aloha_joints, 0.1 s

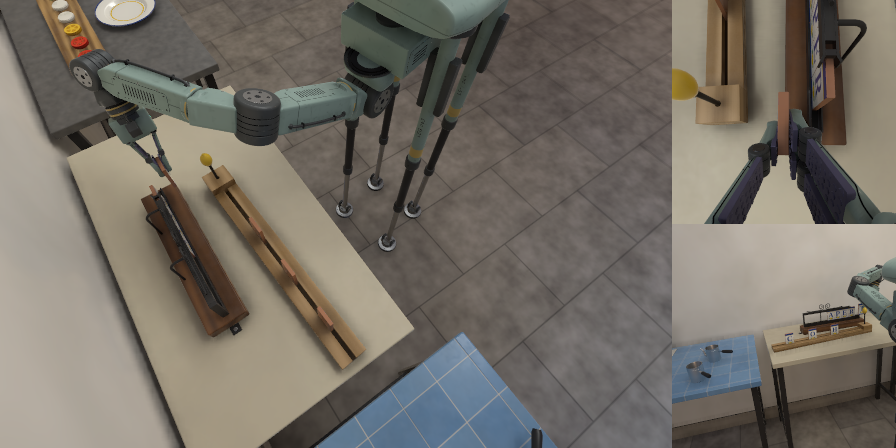R joints 0 112 95 69 -96 -116 39, 744 -250 130, 10 45 -89, 97 -23 -1, 8. Torso joints 601. Base. Camera 839 435 864, -33 -30 -90, -67 74 0
[0.007, 1.963, 1.665, 1.203, -1.681, -2.018, 0.679, 0.07, 0.601, 0.000, 0.000, 0.000]

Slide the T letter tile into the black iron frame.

[0.177, 1.935, 1.732, 0.950, -1.625, -2.009, 0.785, 0.00, 0.601, 0.000, 0.000, 0.000]
